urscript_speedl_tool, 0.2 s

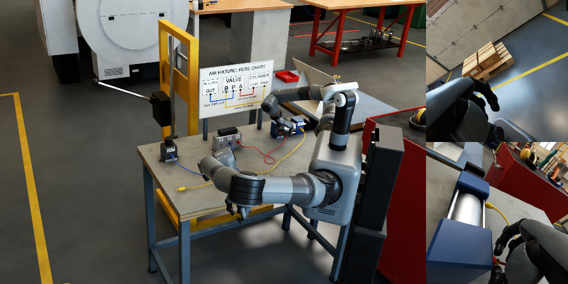R 411 1036 2001, -3 100 5, 100 3 -2, 6, tips 17 31 108, 25 62 109, 6 44 75, -13 40 67. L 113 971 1216, -3 100 0, -66 -2 75, 13, tips 17 -26 108, 26 -67 109, 6 -43 75, -13 -40 67. Base. Camera 1070, 1 48 88, 100 -3 0

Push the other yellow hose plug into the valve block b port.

speedl(in_tool([-0.014, 0.005, -0.020, 0.00, 0.00, 0.00]), a=5) # right
rq_move(241) # right
set_thumb([0.000, 0.000, 0.000]) # right
set_index([0.000, 0.000, 0.000]) # right
set_middle([0.000, 0.000, 0.000]) # right
set_ring([0.000, 0.000, 0.000]) # right
speedl(in_tool([0.000, 0.000, 0.000, 0.00, 0.00, 0.00]), a=5) # left
rq_move(221) # left
set_thumb([0.000, 0.000, 0.000]) # left
set_index([0.000, 0.000, 0.000]) # left
set_middle([0.000, 0.000, 0.000]) # left
set_ring([0.000, 0.000, 0.000]) # left
set_base([0.000, 0.000, 0.00])
